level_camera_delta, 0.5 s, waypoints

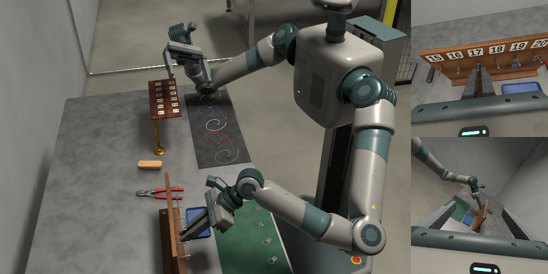R -90 705 1273, 18 21 -96, -89 -38 -25, 128. L -112 961 795, -73 67 -11, -15 0 99, 11. Camera 1067, -3 60 80, 100 5 0

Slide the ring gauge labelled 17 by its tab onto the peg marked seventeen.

R500500500500500500500 L507499500500500500517
